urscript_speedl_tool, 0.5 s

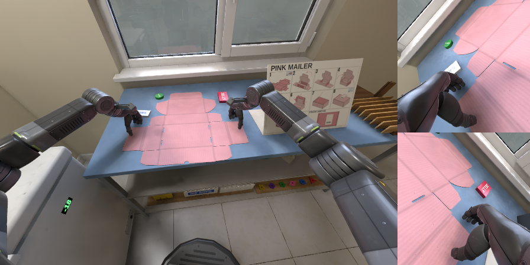R 175 471 513, 3 99 -11, -27 11 96, 72, tips 15 3 124, 21 90 126, 4 90 125, -12 91 122, -27 93 108. L -317 472 479, -1 99 -11, -14 -11 -98, 72, tips 15 -3 125, 21 -91 125, 4 -90 125, -12 -91 122, -28 -93 108. Base. Head 7 38. Camera 491, -1 73 68, 100 2 0

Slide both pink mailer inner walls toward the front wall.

speedl(in_tool([0.012, -0.056, 0.004, -0.01, -0.01, -0.07]), a=5) # right
rq_move(60) # right
set_thumb([0.000, 0.000, 0.000]) # right
set_index([0.000, 0.000, -0.002]) # right
set_middle([0.000, 0.000, 0.000]) # right
set_ring([0.000, 0.000, 0.000]) # right
set_little([0.000, 0.000, 0.000]) # right
speedl(in_tool([0.020, 0.086, 0.009, 0.00, 0.00, -0.06]), a=5) # left
rq_move(61) # left
set_thumb([0.000, 0.000, 0.000]) # left
set_index([0.000, 0.000, 0.000]) # left
set_middle([0.000, -0.003, -0.001]) # left
set_ring([0.000, 0.000, 0.000]) # left
set_little([0.000, 0.000, 0.000]) # left
set_base([0.000, 0.000, 0.000])
set_head([0.00, 0.00])
